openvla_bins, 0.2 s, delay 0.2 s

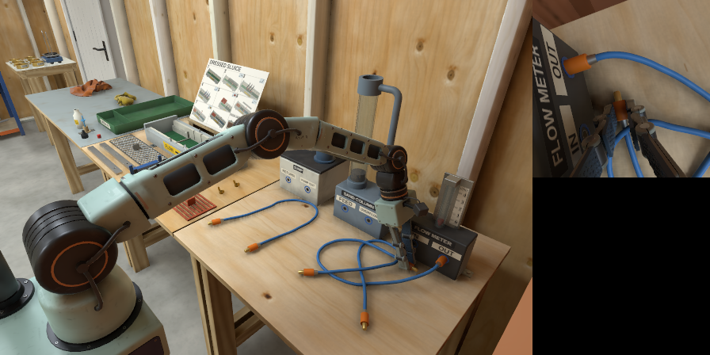R 367 214 903, 27 93 26, -76 37 -53, 16. Base. Camera 670, -2 -86 -50

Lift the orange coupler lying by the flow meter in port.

118 113 113 126 104 115 0 128 128 128
